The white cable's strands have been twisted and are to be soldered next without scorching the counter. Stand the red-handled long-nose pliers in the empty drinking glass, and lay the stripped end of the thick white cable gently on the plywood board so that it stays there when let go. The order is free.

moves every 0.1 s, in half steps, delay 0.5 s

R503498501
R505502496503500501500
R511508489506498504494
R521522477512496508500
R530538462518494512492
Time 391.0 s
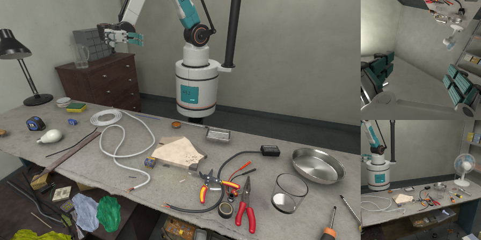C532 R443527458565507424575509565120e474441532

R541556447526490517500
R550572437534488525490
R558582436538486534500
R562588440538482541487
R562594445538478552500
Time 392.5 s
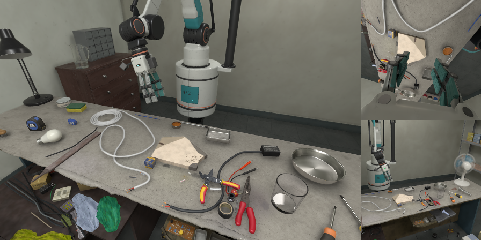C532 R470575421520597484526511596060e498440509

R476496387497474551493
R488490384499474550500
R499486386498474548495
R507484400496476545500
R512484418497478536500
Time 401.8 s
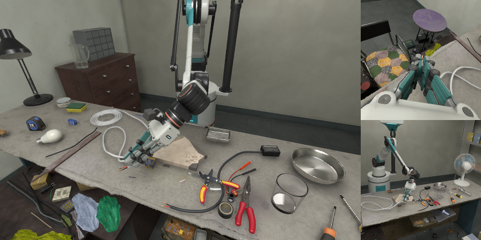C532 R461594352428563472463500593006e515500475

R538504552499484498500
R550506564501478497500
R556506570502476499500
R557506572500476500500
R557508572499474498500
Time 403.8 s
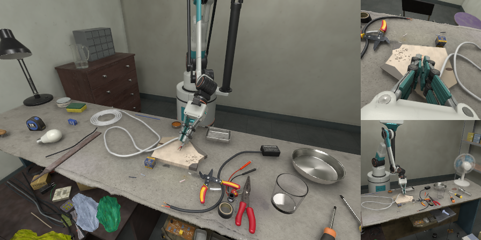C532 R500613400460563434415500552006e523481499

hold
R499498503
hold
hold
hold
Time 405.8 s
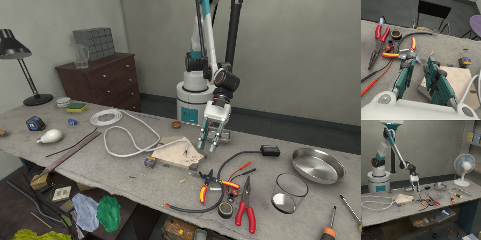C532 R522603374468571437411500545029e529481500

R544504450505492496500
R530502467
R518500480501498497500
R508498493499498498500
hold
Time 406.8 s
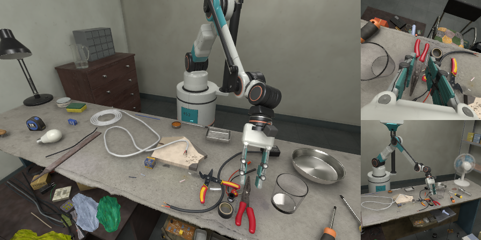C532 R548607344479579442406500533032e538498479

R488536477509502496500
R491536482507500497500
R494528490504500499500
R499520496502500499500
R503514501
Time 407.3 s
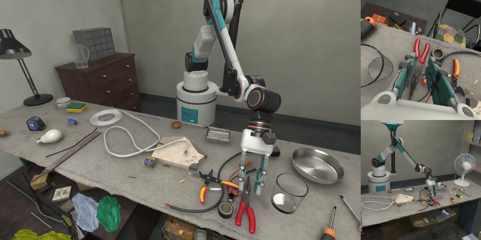C532 R547611340481582446406500534032e538501476

R503508503
R503502501
hold
hold
R499498503500500500468
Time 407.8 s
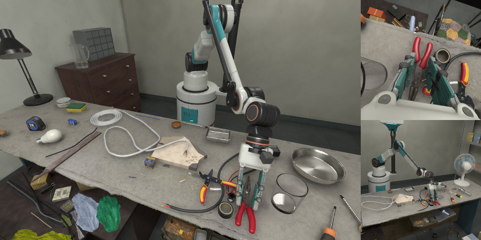C532 R545620336482585450406500534032e537509469

hold
hold
hold
hold
hold
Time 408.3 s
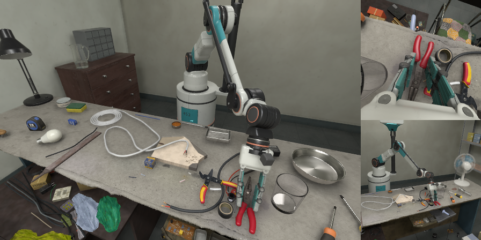C532 R546621336482585450406500534032e538510468

R496490501
R496480501
R497462503
R495444504499502498500
R497426503495506493500
R503418503491512484500
R510420504486522471500
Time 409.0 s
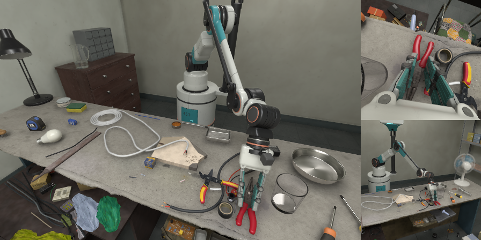C532 R546621336482585450406500534026e538509469

R519428503484530459500
R523440504484532455500
R523450504487532451500
R523456504492532449500
R524458506496530448500
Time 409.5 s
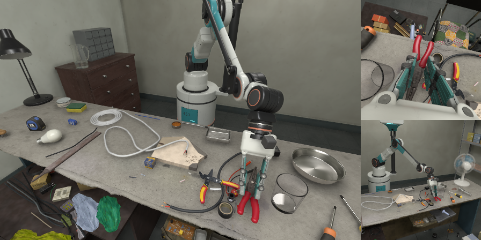C532 R546605336484585449408506539026e536502475

R526462505500528446500
R526468505504528447500
R524472506509528447500
R526474507513526447500
R526476507518526448500
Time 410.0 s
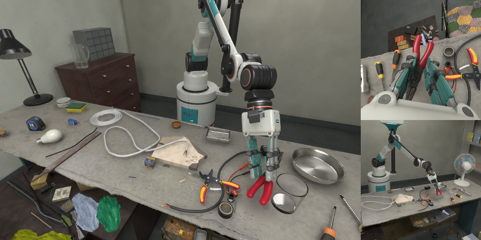C532 R552590337504581442436547561026e532493483

R526480505522526448500
R526484505526524451500
R527486504528522452500
R528488506533522454500
R528492506537520457500
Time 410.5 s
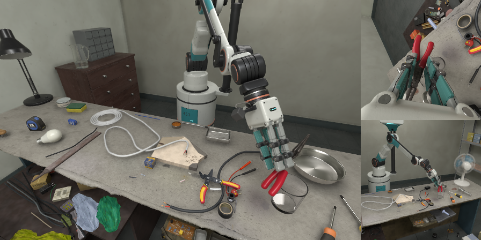C532 R559582338528577442484563576026e529491485

R526494505538518461500
R523494504536516466500
R519496505533514474500
R517498504527510481500
R510496504516506487500
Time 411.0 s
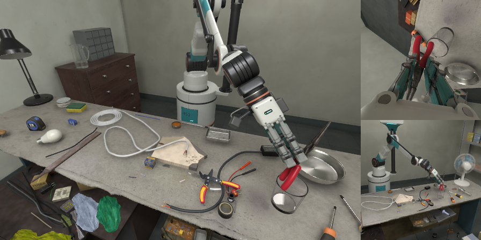C532 R567579338551572453529537588026e527494482

R505496502510504492500
R501496504505502496500
hold
hold
hold
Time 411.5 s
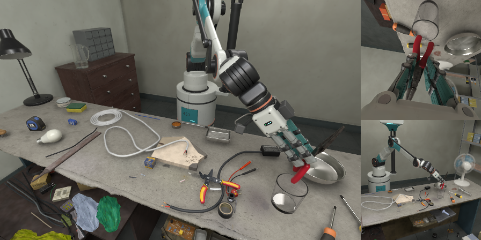C532 R574579339565569468547496588026e526500475

R499498503496500501500
R498502501493502503500
R498508501490502506500
R498516501487502510500
R501528502487502510500
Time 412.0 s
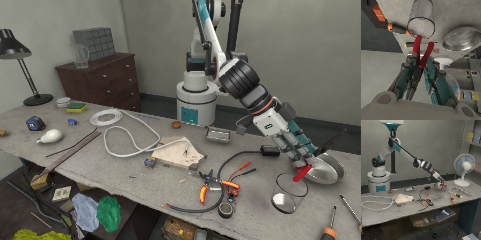C532 R574579339567568470549490587026e526501474

R503538501491502510500
R504546499499502507500
R504550499502500506500
R502550499502500506500
R503546501
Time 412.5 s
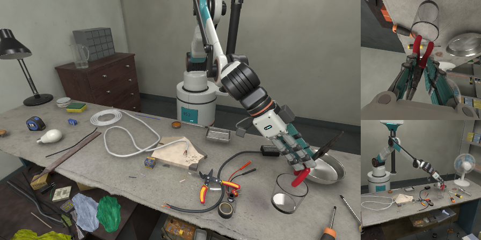C532 R574583338563569463550501586026e527500475

R503532501501500502500
R501522502
R499514503501500502500
R500508504
R500502504
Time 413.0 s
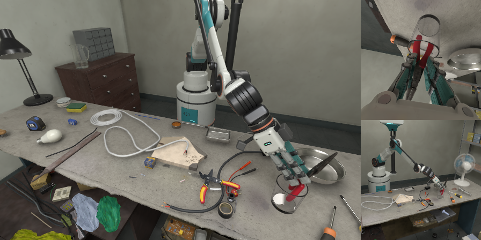C532 R575597337558572462551505586026e529504472

hold
hold
R499496503500500500510
R499496503500500500505
hold
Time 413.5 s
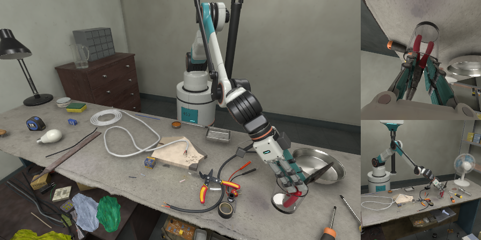C532 R576603337557573462551505586026e529507469

hold
R499494503
R493490505
R489482509
R479470517
R467456524499500498509
R454446531499500496500
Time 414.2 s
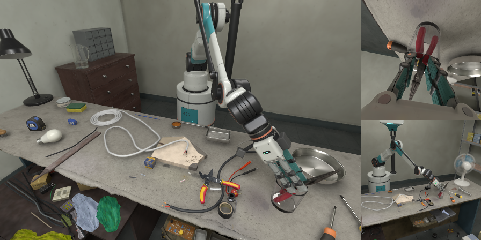C532 R576603337557573462551505586031e529507469

R448442536496500495517
R450446535496500495500
R454454531496500495503
R467464524498500494500
R479476517499500496500
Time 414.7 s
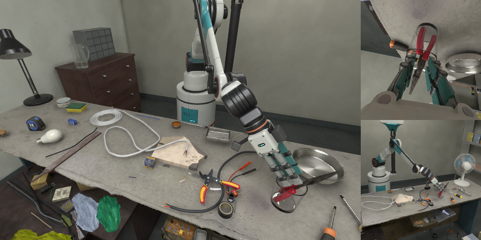C532 R571597340557573462551505586031e527502473

R490488508
hold
hold
hold
hold
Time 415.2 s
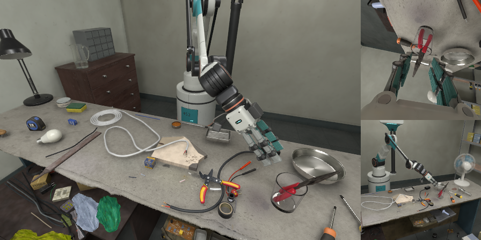C532 R559585349560569460551505586051e521492483

hold
hold
hold
hold
hold
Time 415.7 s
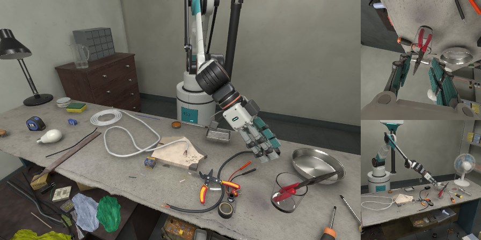C532 R557584349561568460551505586051e521492484

hold
hold
hold
hold
hold
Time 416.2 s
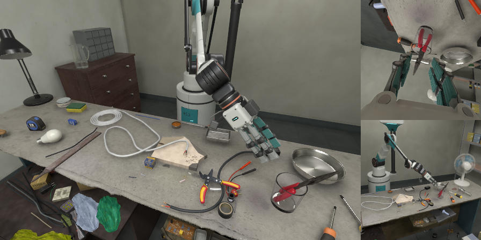C532 R557584349561568460551505586051e521492484

done
